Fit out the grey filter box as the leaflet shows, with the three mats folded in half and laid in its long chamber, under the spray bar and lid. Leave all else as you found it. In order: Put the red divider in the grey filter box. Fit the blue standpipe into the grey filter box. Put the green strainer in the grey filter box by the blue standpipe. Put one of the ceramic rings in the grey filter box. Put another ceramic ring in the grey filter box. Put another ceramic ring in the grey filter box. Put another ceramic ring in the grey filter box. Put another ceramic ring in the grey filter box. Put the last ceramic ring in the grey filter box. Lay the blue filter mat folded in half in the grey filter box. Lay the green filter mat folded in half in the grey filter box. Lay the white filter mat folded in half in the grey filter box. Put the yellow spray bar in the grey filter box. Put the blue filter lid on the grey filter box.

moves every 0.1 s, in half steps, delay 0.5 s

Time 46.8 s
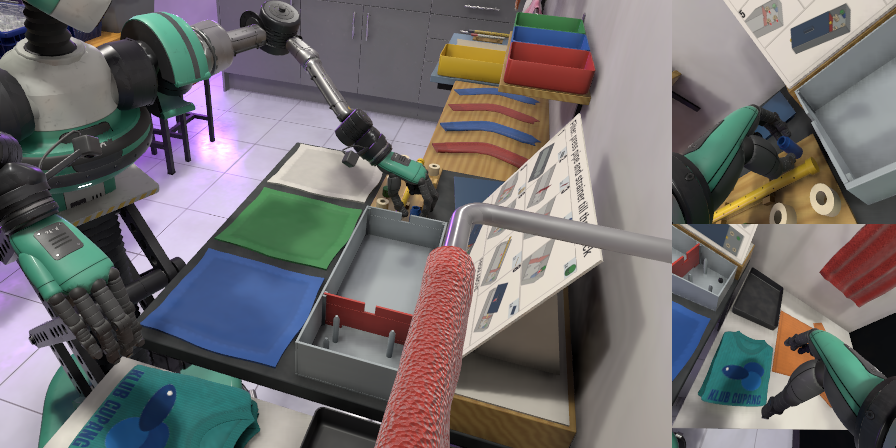C534 R434617365500600500583500445096t515488623i521606624m504606625r487607622l472604602e331579357 L549656491524597492409526531026t515472623i524432625m506431625r490460566l479461559e470583567

Lt500495500i500505500m500505500
Lt500495500i500505500m500504500
Lt500499500i500502500m500504500
Lt500501500i500499500m500505500
Lt500496499i500503499m500501499
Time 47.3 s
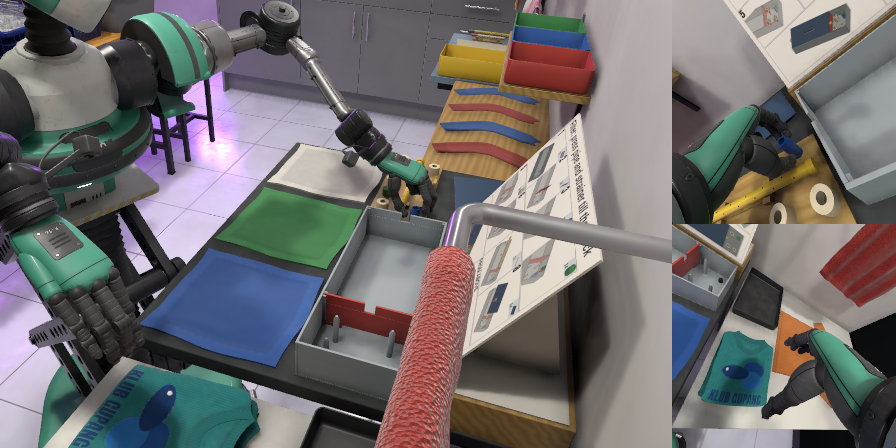C534 R434617365500600500583500445096t515488623i521606624m504606625r487607622l472604602e331579357 L549656491524597492409526531023t515472624i524434625m506434625r490460566l478461560e470583567

Lt501486496i499507498m500503498r500500498l501500498
Lt501482495i499508498m500505497r500500497
Lr500500497l501500497
Lt502485496i498508498m500506498r500500497
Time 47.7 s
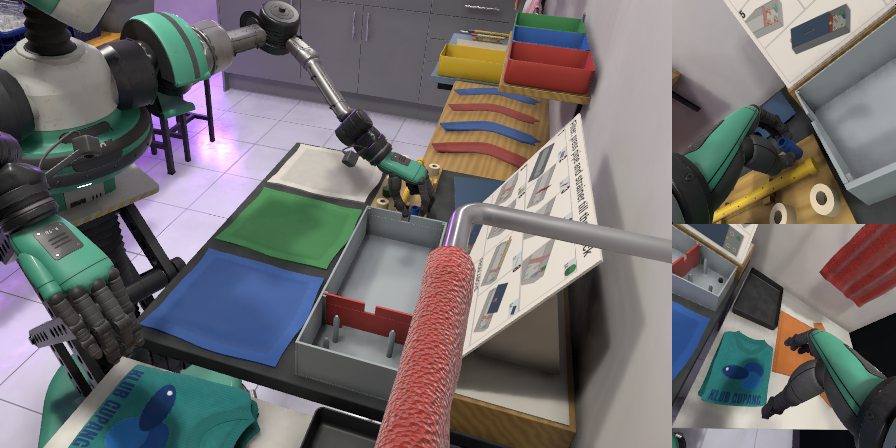C534 R434617365500600500583500445096t515488623i521606624m504606625r487607622l472604602e331579357 L549656491525597492409526531018t515470625i524437626m506438625r490460566l478461560e470583567

Li498509497r500500497l501500497
Lt502485495r500500497
Lm500507497r500500497l500500498
Lt502484495i499509497r500499497l500500498
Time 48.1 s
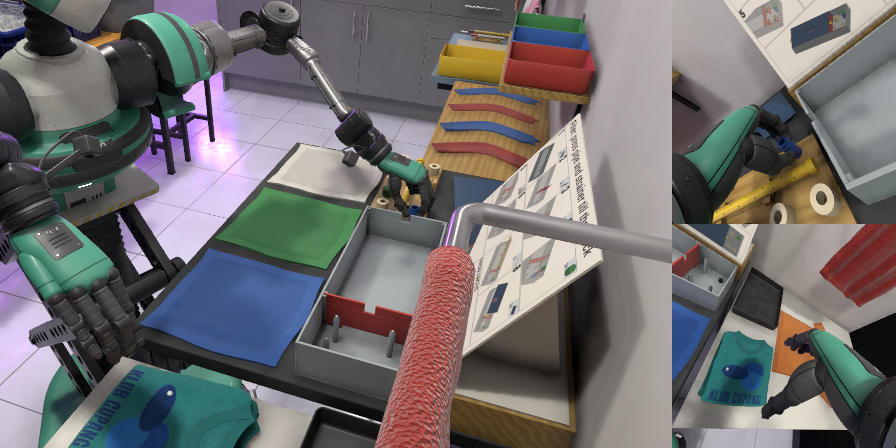C534 R434617365500600500583500445096t515488623i521606624m504606625r487607622l472604602e331579357 L549656491524597492409526531015t515468624i524437625m506438625r490460564l479461558e470583567

L500496500l500499498
L500478500r500499498
L500454500
L500426500r499499499l500499499e481488514
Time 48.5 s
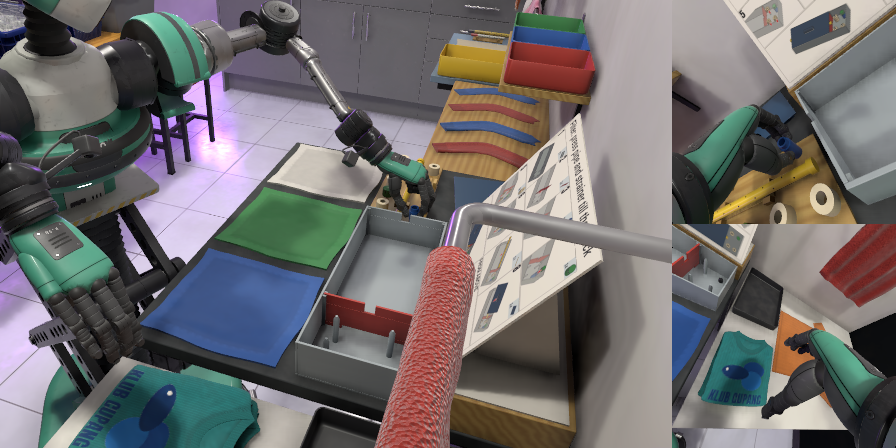C534 R434617365500600500583500445096t515488623i521606624m504606625r487607622l472604602e331579357 L549656491524597492409526531015t515468624i524437625m506439625r490460560l479461554e470583567

L498406498
L495408485
L493424467t503483494r500499499l500499499
L486456438
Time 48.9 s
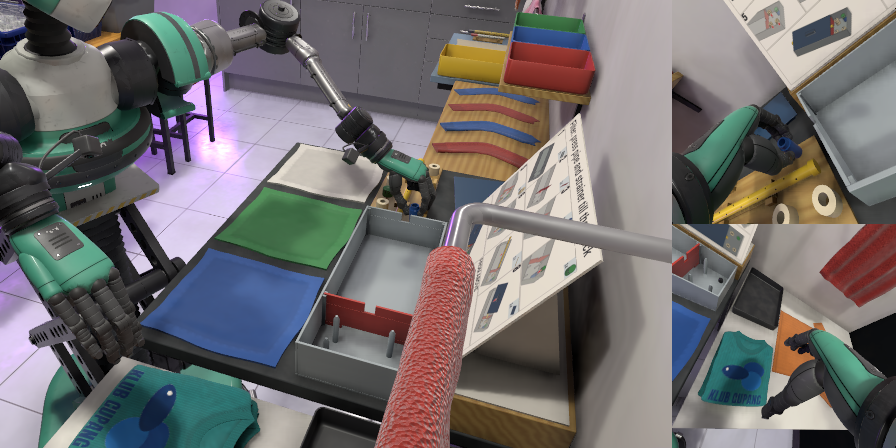C534 R434617365500600500583500445096t515488623i521606624m504606625r487607622l472604602e331579357 L549653491524597492409526531014t515468624i524438625m507439625r490459557l479460552e469583568

L480480414
L478496399t502482494i498510497m499507497r500499500
L476498395
L476498395i498511497
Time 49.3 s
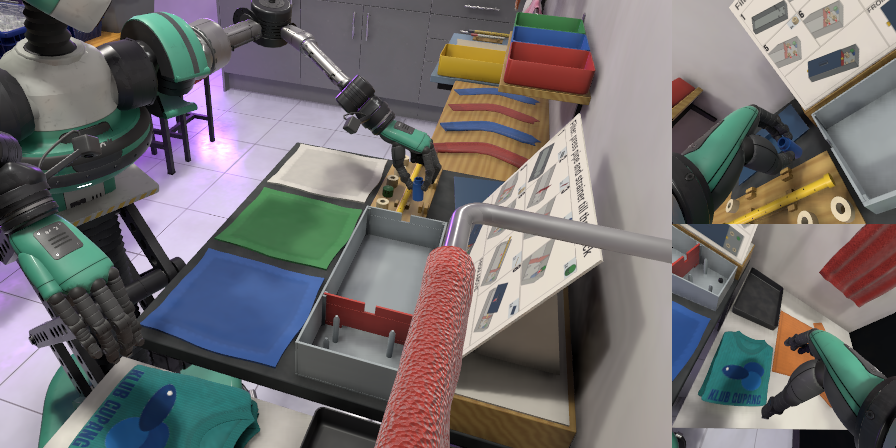C534 R433617365500600500583500445096t515488623i521606624m504606625r487607622l472604602e331579357 L548636489525597492409526531014t515468624i524438625m507439625r490458557l478459552e466580570

L474498395t502481493m500508497
L476498395e552540419
L474498397i498512496e547534412
L476496397t503480493e541530408
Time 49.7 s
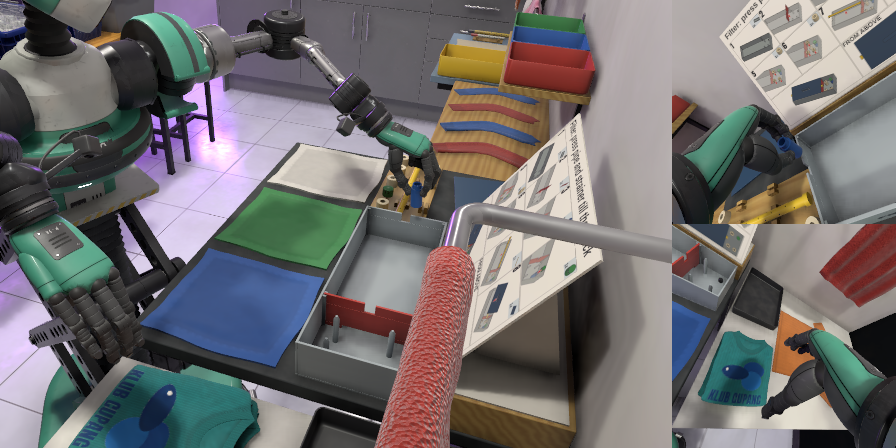C534 R434617365500600500583500445096t515488623i521606624m504606625r487607622l472604602e331579357 L544632469524597492408526531014t515467624i524437625m506439624r490457556l478458551e477588560

L474500397
L476498395
L474498397
L474496397
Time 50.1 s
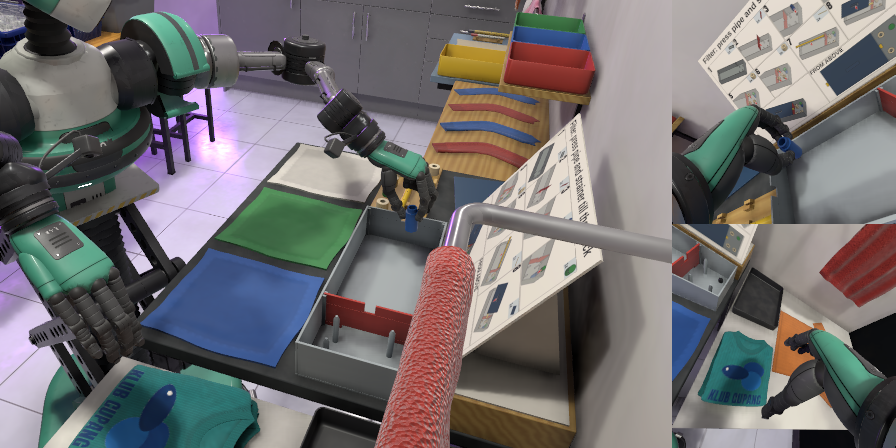C534 R434617365500600500583500445096t515488623i521606624m504606625r487607622l472604602e331579357 L540632450524597492408526531014t515467624i524437626m506439625r490457556l478458551e486595548

L474498397
L476498397e500504398
L476498397e494498399
L474498397e488496398
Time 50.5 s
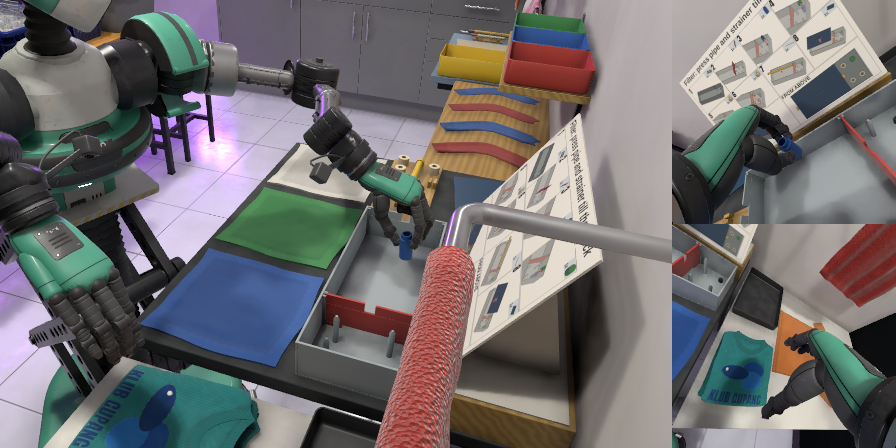C534 R434617365500600500583500445096t515488623i521606624m504606625r487607622l472604602e331579357 L535632429524597492408525531014t515467624i524438626m506439625r490457556l478458551e493601529

L474508401e481500404
L478526417
L484548440
L491558471
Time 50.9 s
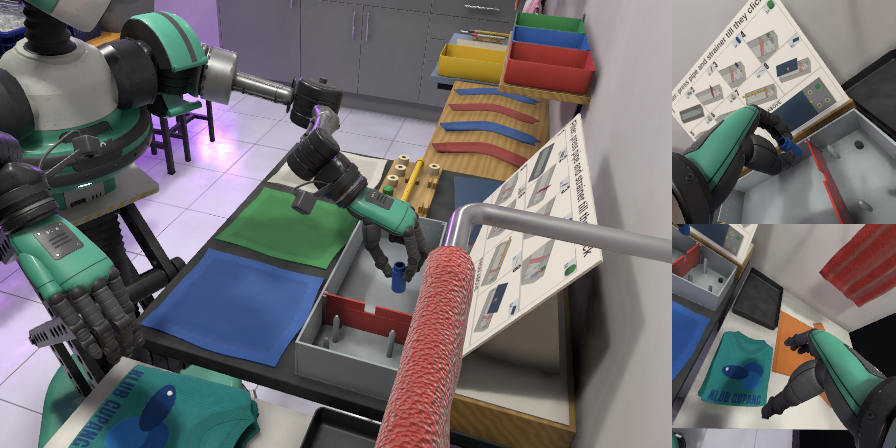C534 R434617365500600500583500445096t515488623i521606624m504606625r487607622l472604602e331579358 L529631405524597492408525531014t515467624i524438626m506439625r490457556l478458551e494604502

L497552492
L500532502
hold
hold
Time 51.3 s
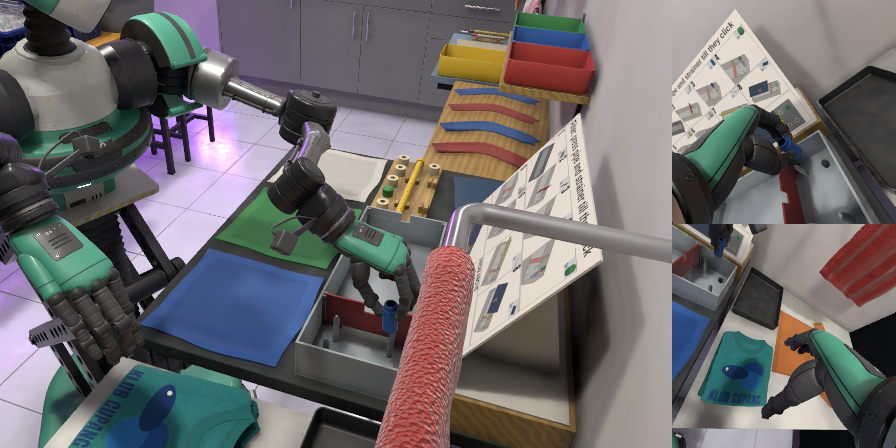C534 R433617365500600500583500445096t515488623i521606624m504606625r487607622l472604602e331579357 L525635389524597492408525531014t515467624i524438626m506439625r490457556l478458551e491604488

hold
L500502500
L500506500500500502500
L500510498
